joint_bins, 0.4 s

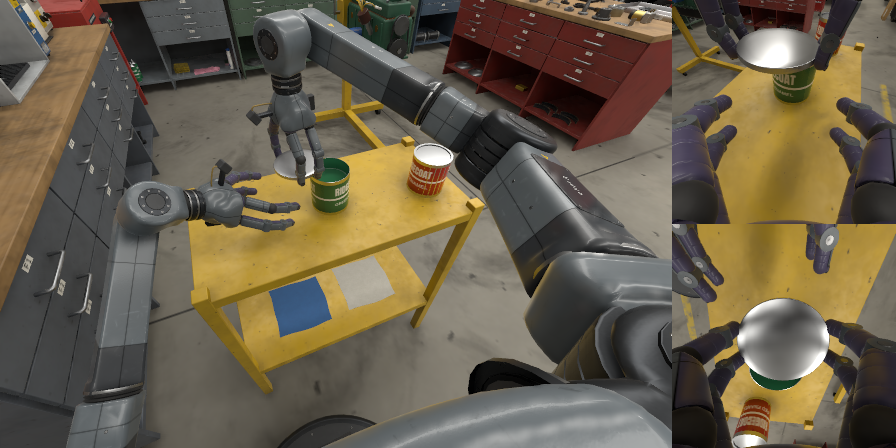R joints 79 35 -65 71 -105 105 -159, 702 -165 1015, -1 0 -100, 98 18 -1, 103, tips 22 -63 176, 22 59 176, -22 61 176, -22 -62 176. L joints 19 9 -14 97 -120 72 -139, 656 -80 963, 33 -81 -48, -93 -37 0, 132, tips 22 76 176, 22 -76 176, -22 -76 176, -22 76 176. Torso joints 619. Camera 123 -29 1440, 62 -26 -74, -38 -92 0

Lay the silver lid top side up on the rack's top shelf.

125 96 121 116 121 120 148 148 128 128 128 128 128 128 128 128 128 128 128 128 110 150 159 150 156 142 121 224 128 128 128 128 128 128 128 128 128 128 128 128 128
